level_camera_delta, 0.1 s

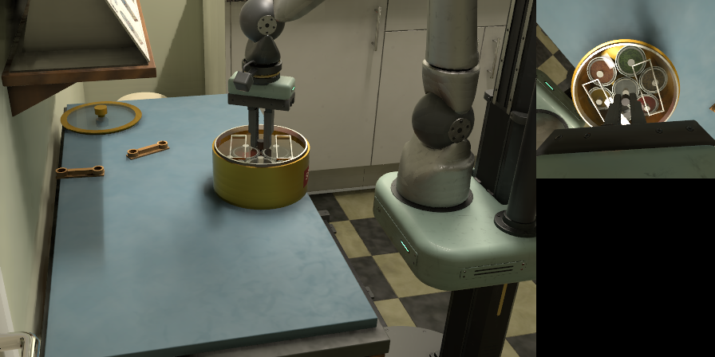R -3 520 1102, 0 100 0, -97 0 26, 13. Base. Camera 1452, 1 48 88, 100 -2 0

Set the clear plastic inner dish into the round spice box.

R500511500500500500487
